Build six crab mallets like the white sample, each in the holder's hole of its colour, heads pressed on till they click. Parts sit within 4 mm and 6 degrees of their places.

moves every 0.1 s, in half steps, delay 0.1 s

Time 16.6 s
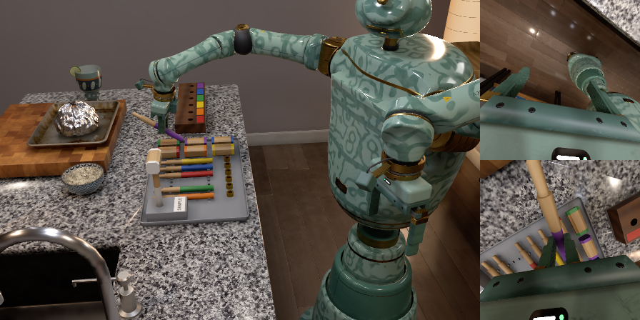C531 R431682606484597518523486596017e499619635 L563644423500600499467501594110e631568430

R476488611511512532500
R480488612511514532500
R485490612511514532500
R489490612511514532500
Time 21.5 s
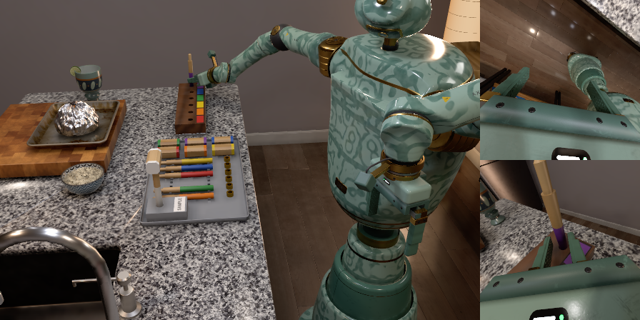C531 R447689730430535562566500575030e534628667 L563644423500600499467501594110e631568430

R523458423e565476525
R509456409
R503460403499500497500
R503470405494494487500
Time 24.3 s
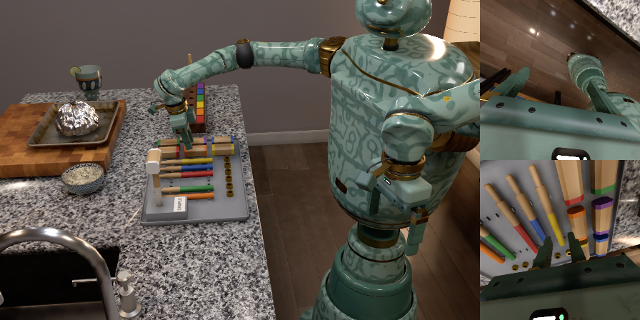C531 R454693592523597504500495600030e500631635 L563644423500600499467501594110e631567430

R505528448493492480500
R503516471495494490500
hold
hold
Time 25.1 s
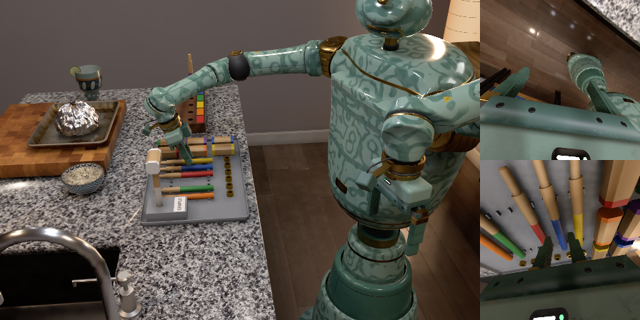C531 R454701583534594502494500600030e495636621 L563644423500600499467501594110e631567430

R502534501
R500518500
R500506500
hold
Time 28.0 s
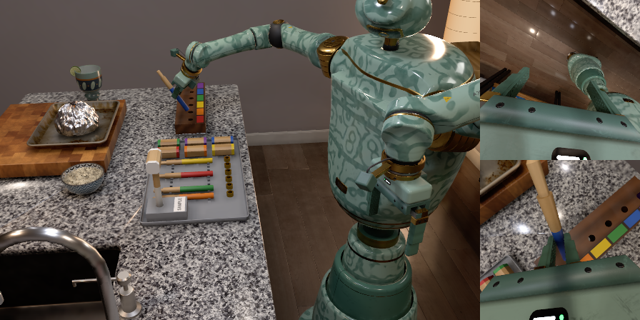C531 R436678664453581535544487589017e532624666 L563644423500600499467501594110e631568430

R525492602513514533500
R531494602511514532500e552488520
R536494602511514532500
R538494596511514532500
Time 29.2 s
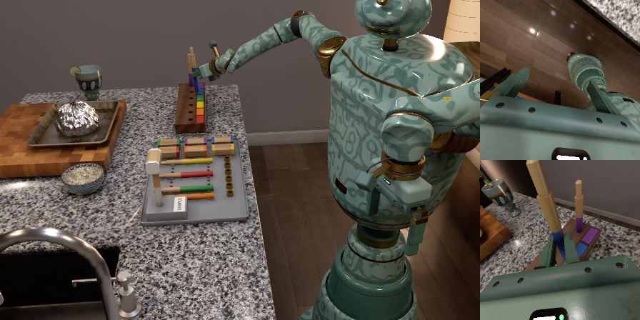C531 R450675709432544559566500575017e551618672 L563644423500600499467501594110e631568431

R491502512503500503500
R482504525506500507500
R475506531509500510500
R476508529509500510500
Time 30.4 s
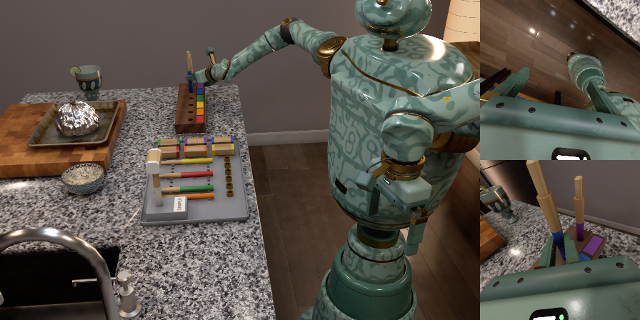C531 R444681716430534563567500575017e543623670 L563644423500600499467501594110e631568431

R500518500
R500536500
R500540500
R500532500500500500513
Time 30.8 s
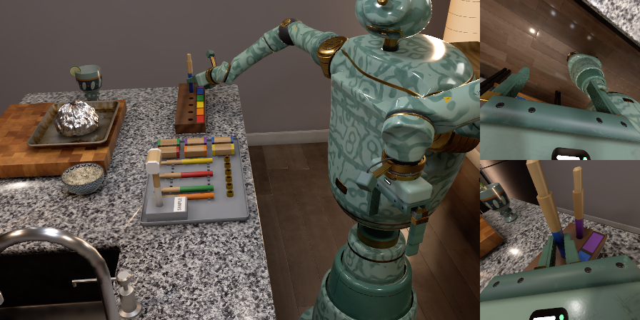C531 R445685716430534562566500575017e541624669 L563644423500600499467501594110e631568431

R501518498
hold
hold
R503498497
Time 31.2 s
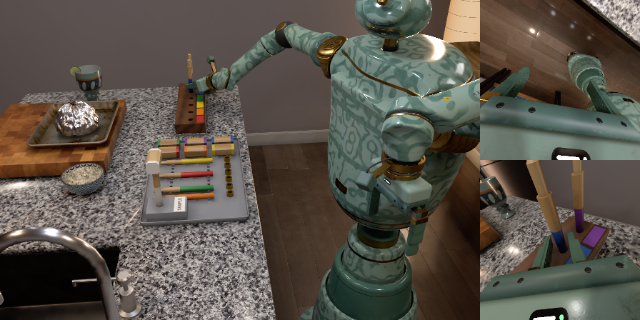C531 R445689716430534563567500575030e538626668 L563644423500600499467501594110e631568431

R522490481
R539480459499498497500
R541482432494496487500
R532488412492492477500
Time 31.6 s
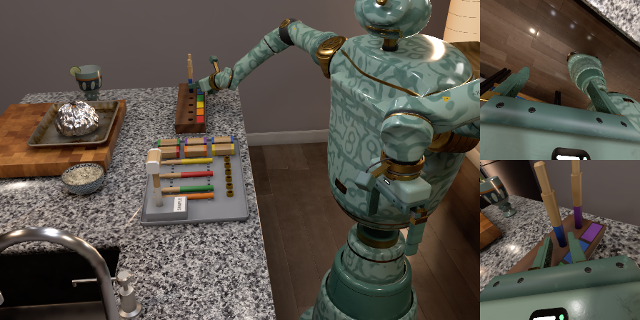C531 R449688712430535562566500575030e543623670 L563644423500600499467501594110e631568431

R516496397490488470500e531484508
R505504393490486470500
R497508392490488470500
R495508391491488469500
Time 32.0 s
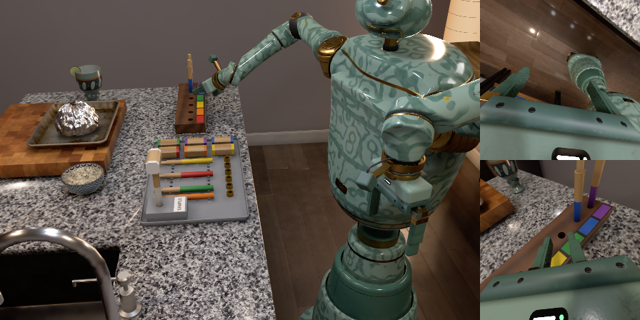C531 R453686693433550555561494579030e550619672 L563643423500600499467501594110e631568431

R493508390489488468500
R494510388488488470500
R493510390488488470500
R493510390490488470500
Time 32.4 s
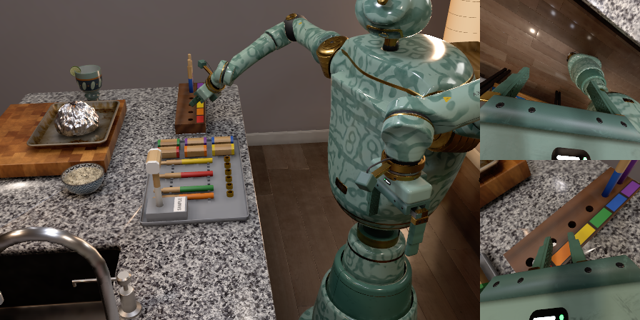C531 R452688667443570544550487586030e543621670 L563644423500600499467501594110e631568430

R495510391490488470500
R497510392490488470500
R497510392488488470500
R497510392488488470500e434514459
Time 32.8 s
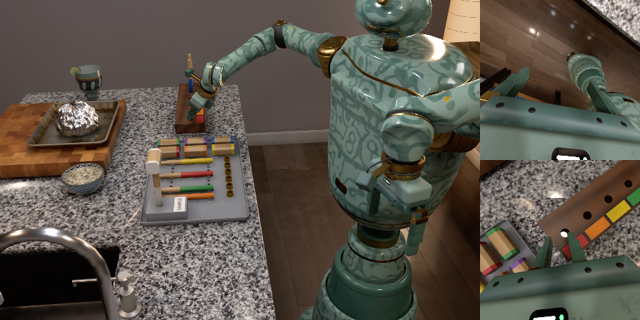C531 R451691644457584533539484591030e531625665 L563644423500600499467501594110e631568431

R499508392490488470500
R501508393490488470500
R503510394490488470500
R503510392490488470500
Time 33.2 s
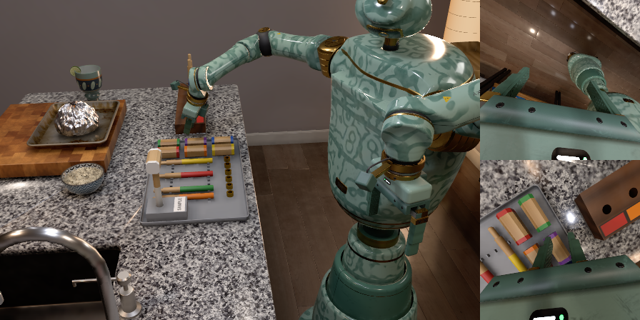C531 R450693620474594523526484595030e517629655 L563644423500600499467501594110e631567430

R505508393490488470500
R507508393490490470500
R508508391489490472500
R509508394489488472500
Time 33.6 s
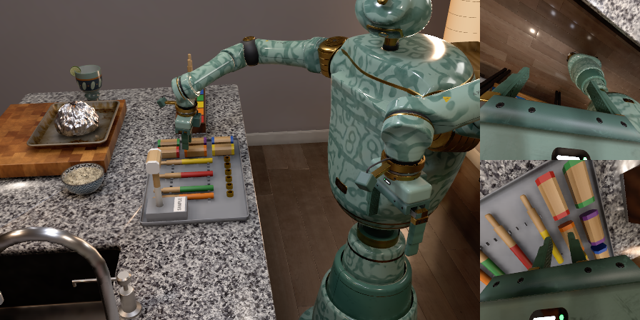C531 R451695597495599514514487598030e504632640 L563644423500600499467501594110e631567430

R511506395490488470500
R513506394490488470500
R515506394489488472500
R516506397489490472500
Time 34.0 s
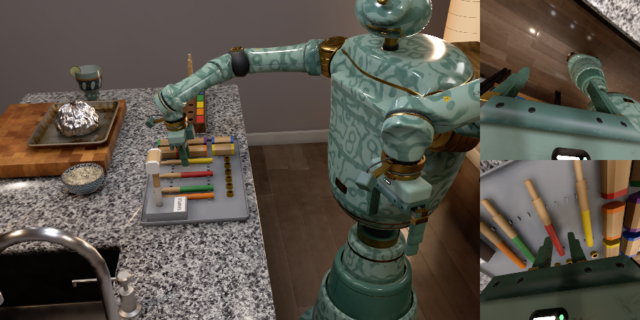C531 R453696573516598507503492600030e494634621 L563644423500600499467501594110e631567430

R517506412490490475500
R515504433493492480500
R510502463
hold
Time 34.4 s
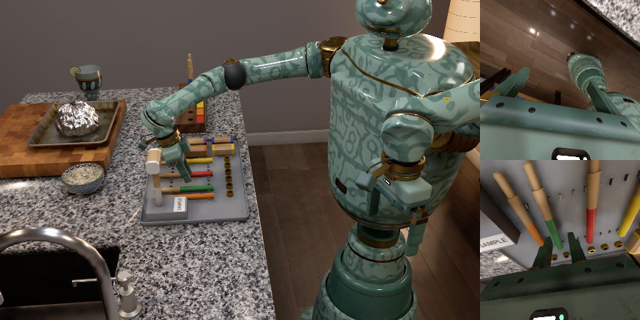C531 R456698556532595503495499600030e490636601 L563644423500600499467501594110e631567430

hold
hold
hold
hold
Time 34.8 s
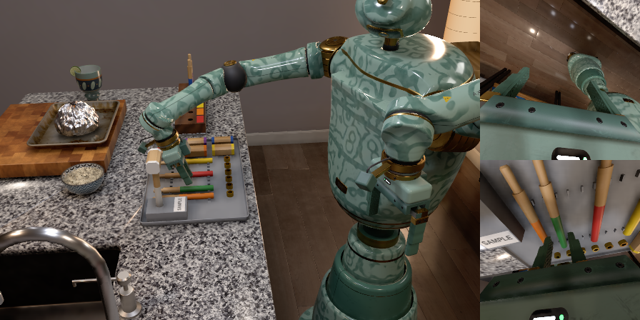C531 R456698553534594502495500600030e490636600 L563643423500600499467501594110e631567430

R500520500
R500542500
R500544500
R500534500
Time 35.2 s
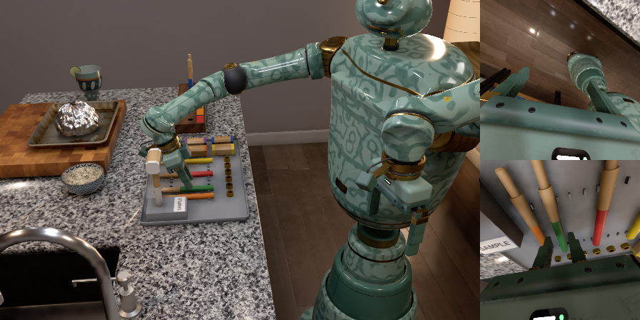C531 R456702553534594502495500600030e491639598 L563644423500600499467501594110e631568430

R500518500
hold
hold
R499498502500500500470
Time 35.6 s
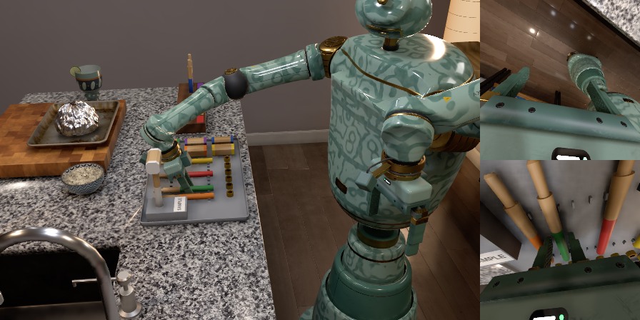C531 R456707553534594502495500600030e491641597 L563644423500600499467501594110e631568430

hold
hold
hold
R502496501
R500474500499500502500
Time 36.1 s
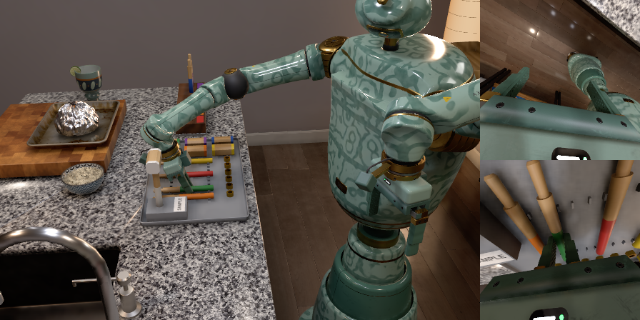C531 R456707553534594502495500600017e491641597 L563644423500600499467501594110e631568430

R497450507500502504500
R490444537506506513500
R481448566508510523500
R478454586509512527500
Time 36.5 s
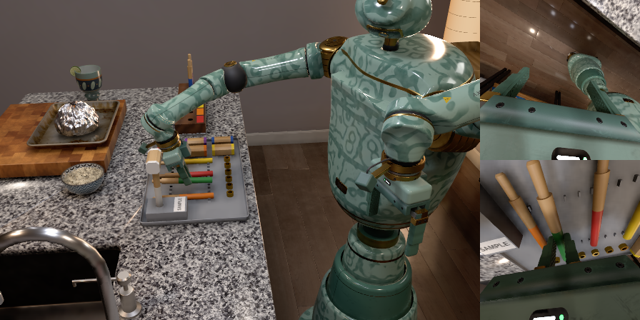C531 R455699556529596503497498600017e491637604 L563644423500600500467501594110e631568430

R478462595509512527500
R480468597511512528500
R481470600510514530500
R482472602510514530500
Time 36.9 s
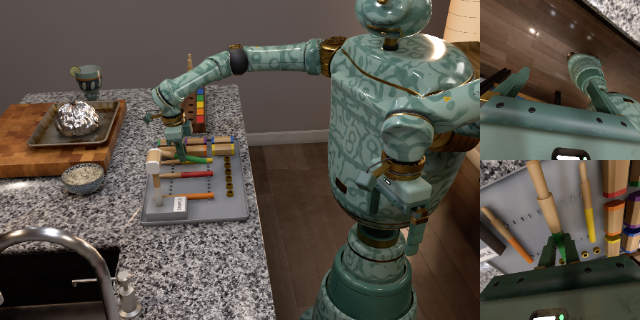C531 R450690575509599508507491599017e494630623 L563644423500600499467501594110e631568430

R484474603510512530500
R486476604512514530500
R487478605512514530500
R490480603510514530500
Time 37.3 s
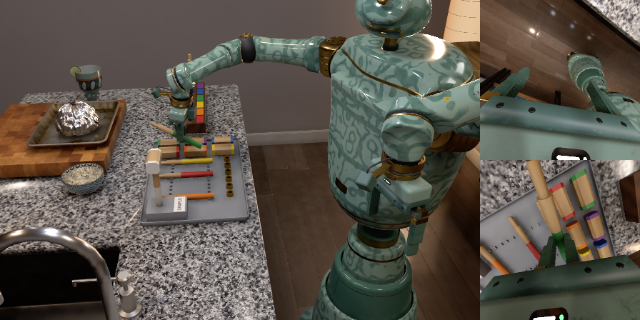C531 R447685598488598516520487597017e504627641 L563644423500600499467501594110e631568430

R492480604510512530500
R494482605510512530500
R496484606510514530500
R497484606513514528500
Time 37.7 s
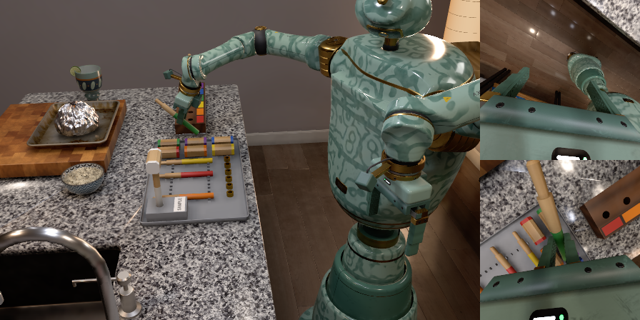C531 R445681618471593524531486594017e516626655 L563644423500600499467501594110e631568430

R499484607512514530500
R502486606510512530500
R504488607510512530500
R506490605510514530500
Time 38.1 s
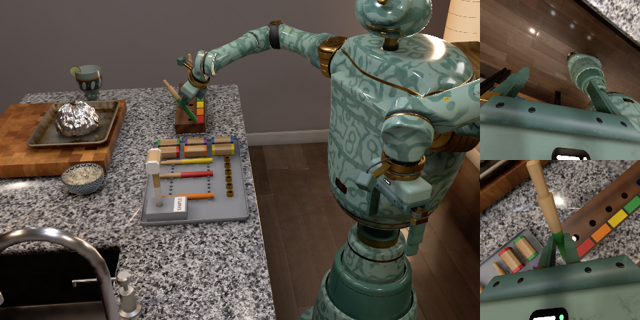C531 R445678644453580536545487588017e530624664 L563644423500600499467501594110e631568430

R506490605510514530500
R509492604512514530500
R513492606512512530500e551494518 Le500500500
R515494605510512530500
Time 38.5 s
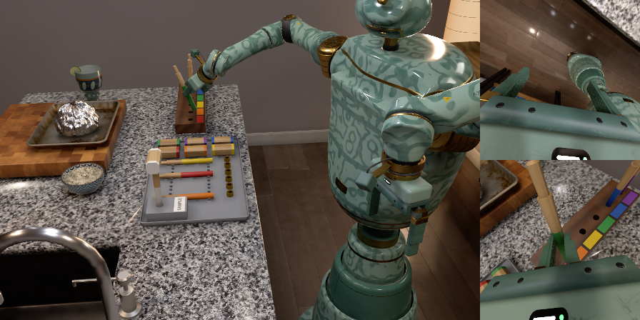C531 R446676667441565548556491582017e542621670 L563644423500600499467501594110e631568430

R517496601510512530500
R518498586510512525500
R515498566507508520500
R509498538504504512500
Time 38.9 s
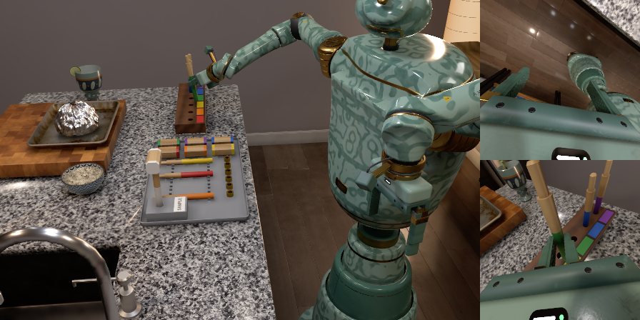C531 R450675688434548558565498576017e550620672 L563643423500600499467501594110e631568430

hold
hold
hold
hold
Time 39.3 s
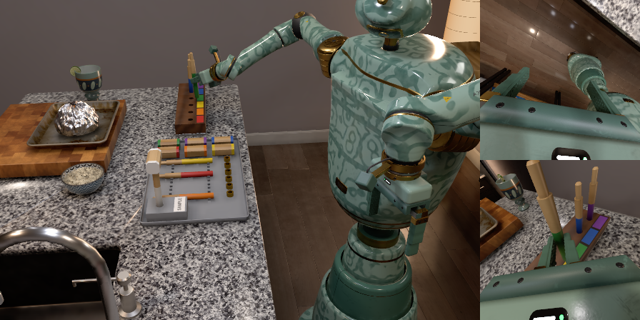C531 R451675693432543560566500575017e552620672 L563644423500600499467501594110e631568430

R490502513503502503500
R482506525506502507500
R476508529507500509500
R476508529508500507500
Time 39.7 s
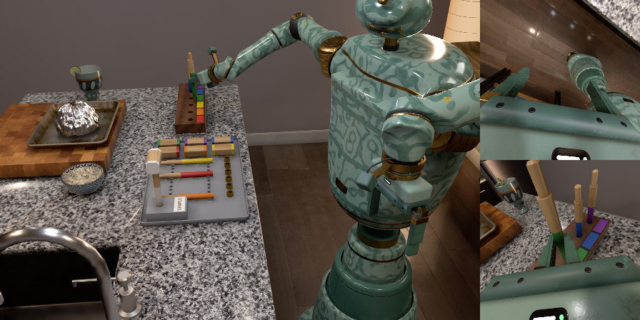C531 R449676696432540561567500574017e550620672 L563644423500600499467501594110e631568430

R486508520507500505500
R495510509503500503500
R499516502
R500518500
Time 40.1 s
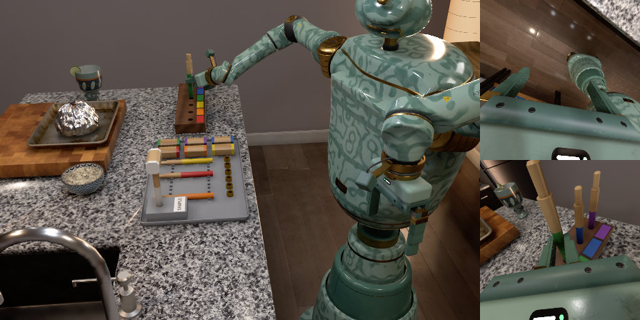C531 R446679700430535563567500574017e546622671 L563643423500600499467501594110e631568430

R500512500
hold
hold
hold
R502518501
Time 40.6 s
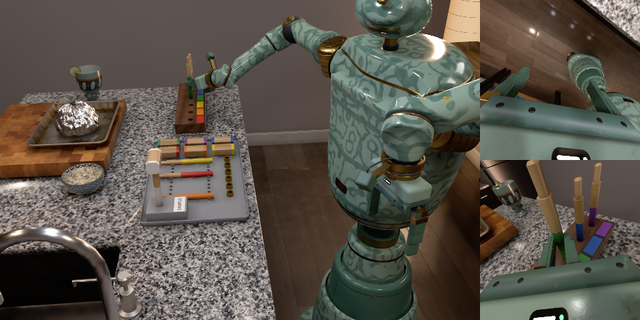C531 R445681700430535563567500574017e544622670 L563644423500600499467501594110e631568430

R502538501
R500540500
R500530500500500500513
R500516500
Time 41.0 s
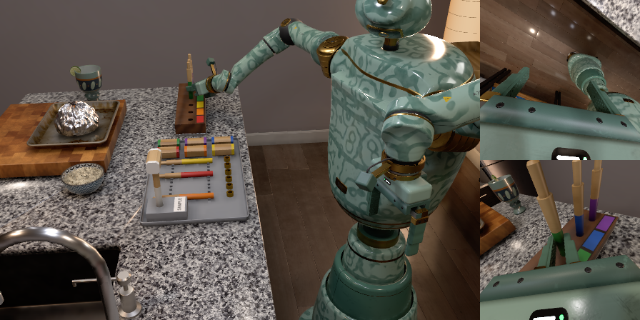C531 R445687700430535563567500574017e541624669 L563644423500600499467501594110e631568430

hold
R503500499
R506498496
R522490481
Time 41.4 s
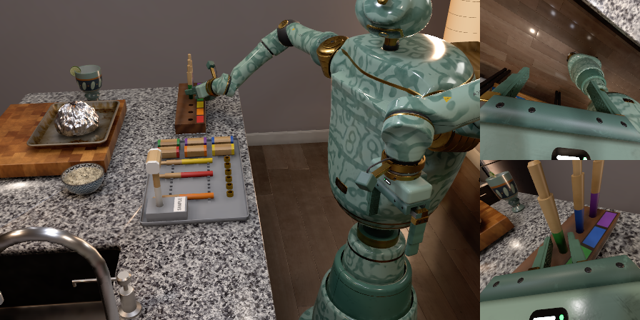C531 R445689700430535563567500574030e540625669 L563643423500600499467501594110e631568430

R538482463499498497500
R539482449495494485500
R531484437490490475500
R515488429490488470500
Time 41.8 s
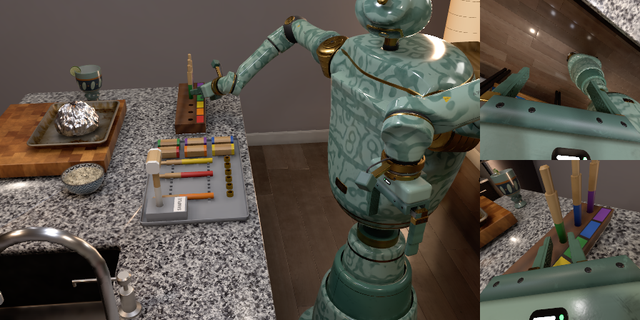C531 R452686693431539561565498576030e546622671 L563643423500600499467501594110e631568430

R503492426489486468500
R495496423489486468500e496506500
R494498422489486468500
R491500424489488468500
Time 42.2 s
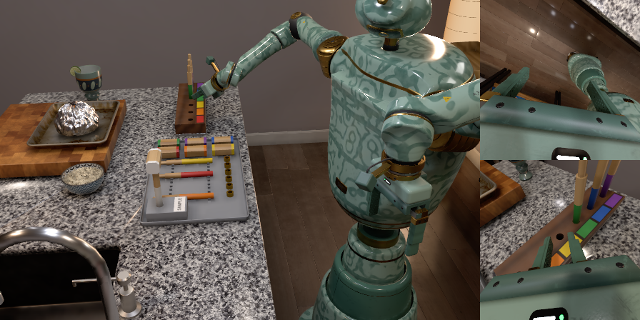C531 R454685677436559550556491582030e549620672 L563643423500600499467501594110e631567430

R491502424489488468500
R491502424489486468500
R491504424489486468500
R494506422489488468500
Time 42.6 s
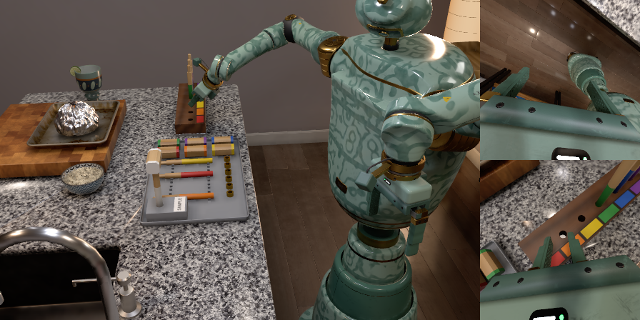C531 R451685660448576539545485588030e542622670 L563644423500600499467501594110e631567430

R494508422489488468500
R494508422489488468500
R495510425489488468500
R497510424489488468500
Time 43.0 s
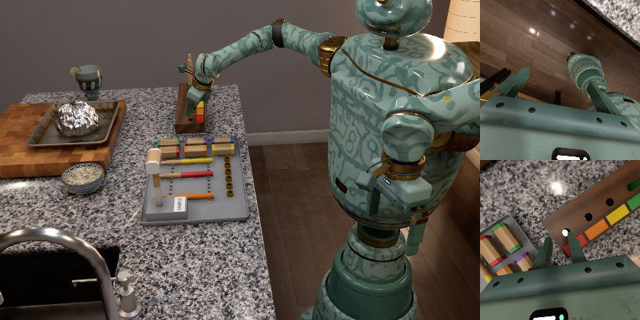C531 R450687644465590528532484593030e530624664 L563644423500600499467501594110e631567430

R499510425489488468500
R501512425489488468500
R504514424489488468500
R504514424489488468500
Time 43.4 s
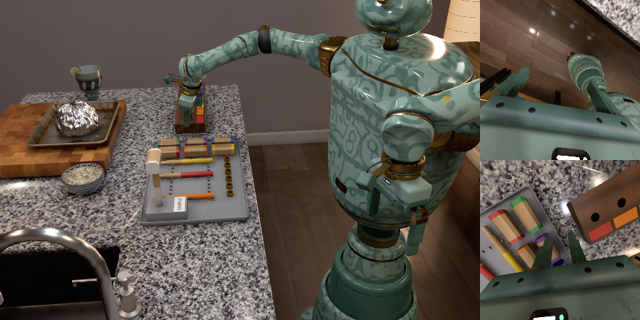C531 R449689629483597519521485597030e517627656 L563644423500600499467501594110e631567430

R505514425489488468500
R507516426488488470500
R511518427490486470500
R513518428491486469500
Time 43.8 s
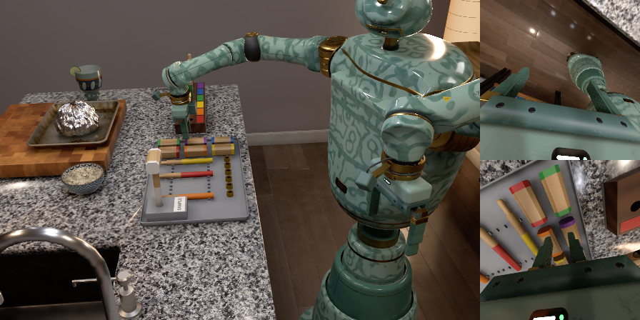C531 R450692613506599510508490599030e506629644 L563644423500600499467501594110e631567430

R514518430491488469500
R514518441491490473500
R513514456493492480500
R509508476495496490500
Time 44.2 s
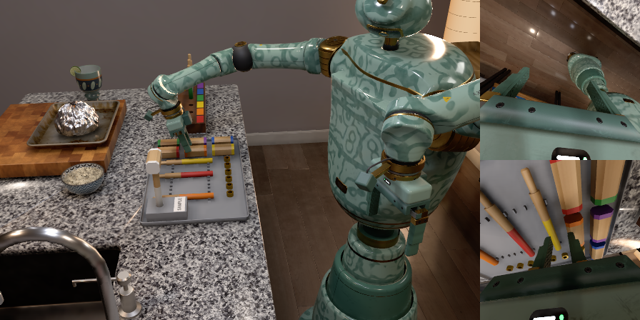C531 R453697596530595503496498600030e498632630 L563644423500600499467501594110e631567430

hold
hold
hold
hold
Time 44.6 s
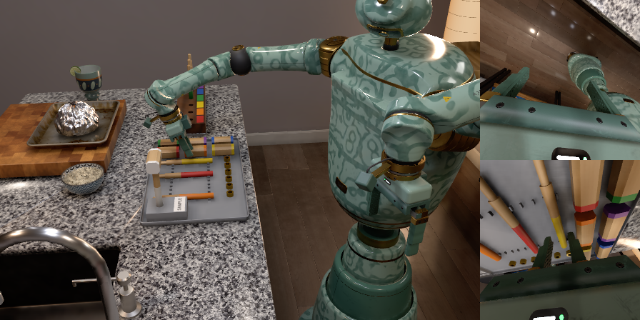C531 R454698593534594502494500600030e496633627 L563643423500600499467501594110e631567430

R500520500
R500540500
R500544500
R500536500
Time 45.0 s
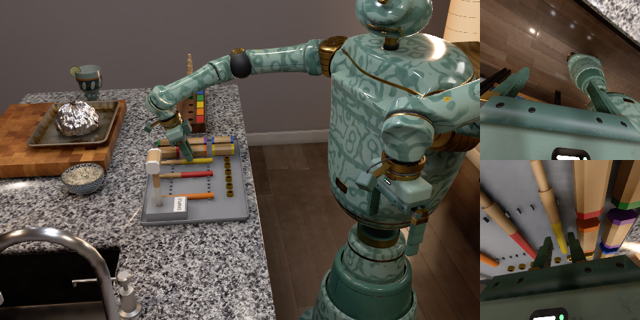C531 R454703593534594502494500600030e496636626 L563644423500600499467501594110e631567430

R503520499500500500500
hold
hold
R499500502500500500470
hold
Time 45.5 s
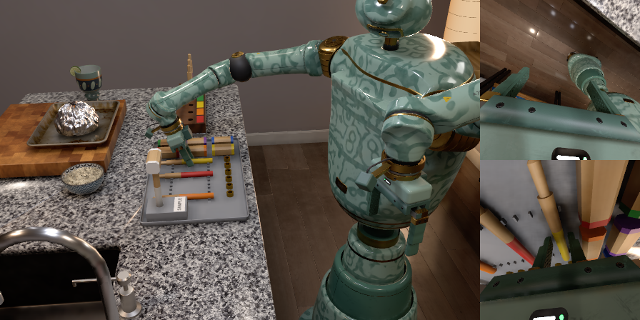C531 R454707592535594502494500600030e497638625 L563644423500600499467501594110e631567430

hold
hold
R500494500
R500470500501502503500
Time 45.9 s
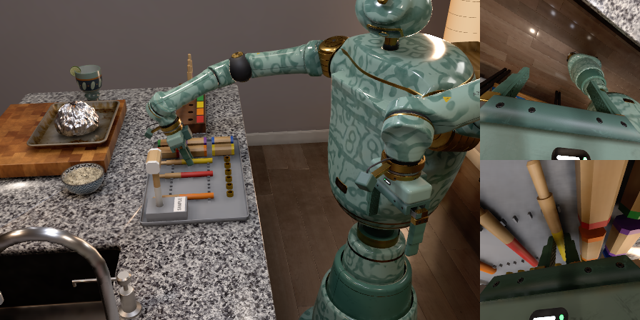C531 R454707593535594502494500600017e496638625 L563644423500600499467501594110e631567430

R499446502502504507500
R494434510504506517500
R487434523509510527500
R482440536511514532500
